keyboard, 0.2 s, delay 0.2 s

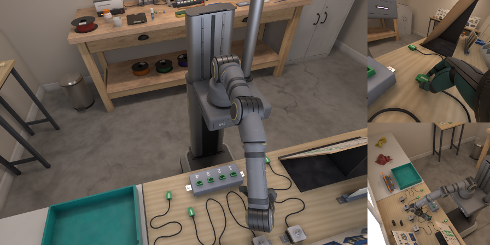R 230 771 338, -19 85 49, 93 0 35, 6, tips 14 26 105, 13 54 105, 6 37 58. Base. Camera 783, -5 73 68, 100 7 0

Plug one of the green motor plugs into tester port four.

> a5 r16 k3 l1 x6 middle 0 0 -1
